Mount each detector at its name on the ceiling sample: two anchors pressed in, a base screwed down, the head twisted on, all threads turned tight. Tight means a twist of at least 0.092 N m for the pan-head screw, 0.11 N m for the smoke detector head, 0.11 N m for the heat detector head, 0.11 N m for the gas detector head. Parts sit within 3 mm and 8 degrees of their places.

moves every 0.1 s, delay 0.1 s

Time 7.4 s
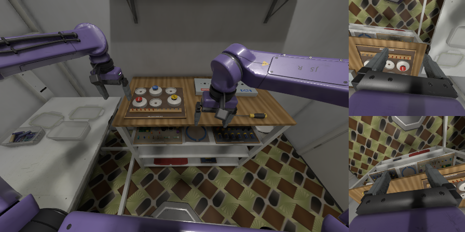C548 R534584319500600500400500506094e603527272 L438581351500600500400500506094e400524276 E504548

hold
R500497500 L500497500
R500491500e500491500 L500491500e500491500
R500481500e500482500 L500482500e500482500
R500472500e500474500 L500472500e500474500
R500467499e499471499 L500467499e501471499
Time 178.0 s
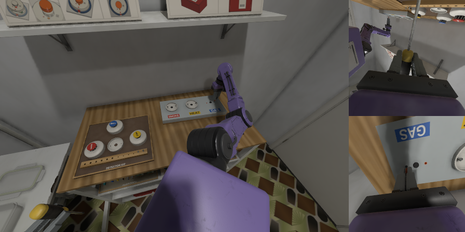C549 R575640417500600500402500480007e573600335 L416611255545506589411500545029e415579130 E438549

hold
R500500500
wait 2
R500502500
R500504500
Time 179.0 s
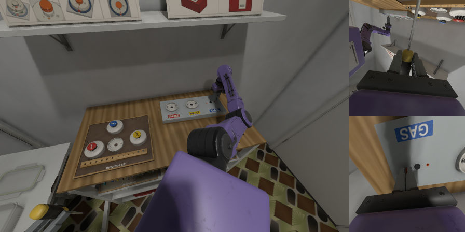C549 R576643417500600500402500480007e573601335 L416611255545506589411500545029e415579131 E438549

R500501500
hold
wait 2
R500506500
R500511500
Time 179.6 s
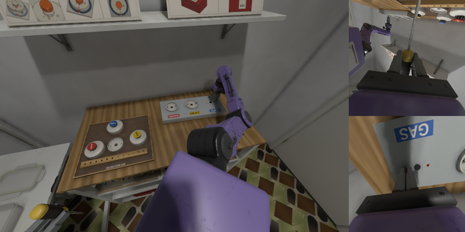C549 R576643417500600500402500480007e573601334 L416611255545506589411500545029e415579131 E438549

R500512500
R500508501500500500510
R500504500500500500507
hold
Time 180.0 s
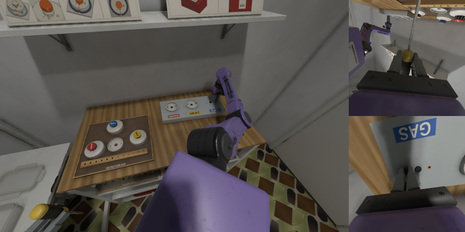C549 R576647417500600500402500480017e573602334 L416611255545506589411500545029e415579131 E438549

R500500500
hold
R500499500500500500486
hold
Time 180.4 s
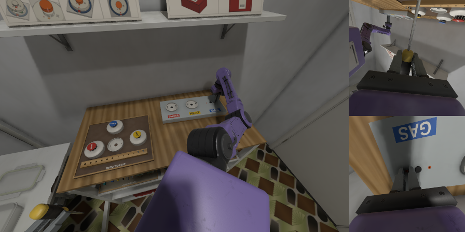C549 R576647417500600500402500480000e573602334 L416611255545506589411500545029e415579131 E438549

R500501500
R500504500
R500507500
R500511500e497506499
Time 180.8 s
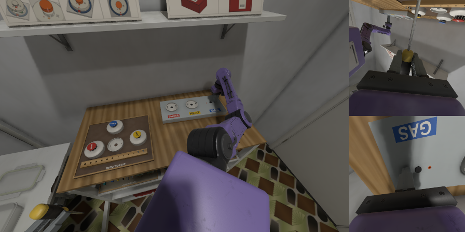C549 R575648418500600500402500480000e573602334 L416611255545506589411500545029e415579131 E438549

R501512500e496507499
R501513500e496507499
R501513499e499504498
hold
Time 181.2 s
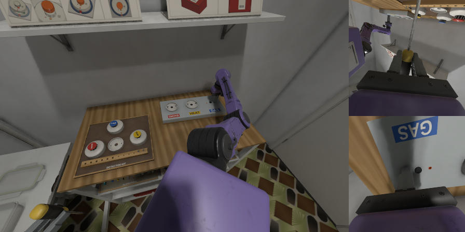C549 R576648419500600501402501480000e572603336 L416611255545505589411500545029e415579132 E438549

hold
hold
R501504499
R500494499
R493481495500499500500
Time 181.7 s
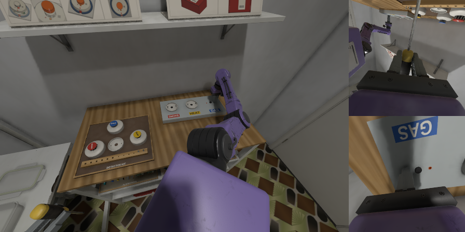C549 R576648419500600500402500480000e572603336 L416611255545505589411500545029e415579132 E438549

R482469490500497500500e507498494
R465470481500494500500e508502489
R451479473500492500540e509505485
R441491469500491500540e511505483
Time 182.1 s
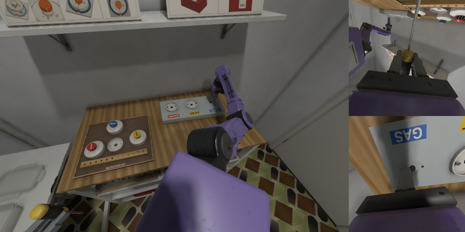C549 R570641415500600500403500478000e574602332 L416611255545506589411500545029e414579130 E438549

R437498467499490501540e510503485
R436500467499490501540e508501489
R435500466499490501539e505499494
R434499466499491501500e503497498
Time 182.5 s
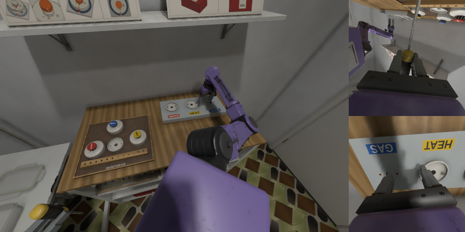C549 R551639404501600501406501467081e577604327 L416611255545506589411500545029e415579130 E438549

R434500465499491501500e501495503
R435500466499490501500e498494507
R435501466499490501500e496491512
R435500466499490500500e492490517
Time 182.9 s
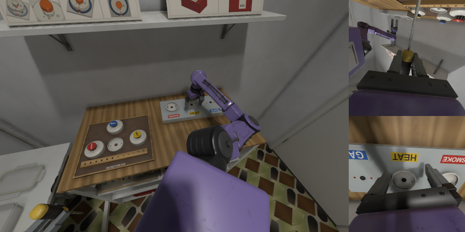C549 R529638393500600501410500457094e578603327 L416611255545506589411500545029e415579131 E438549

R435500466500490500500e489488521
R435500466500490500500e485487525
R435500466500491501500e481484529
R435500466499491501500e477480533
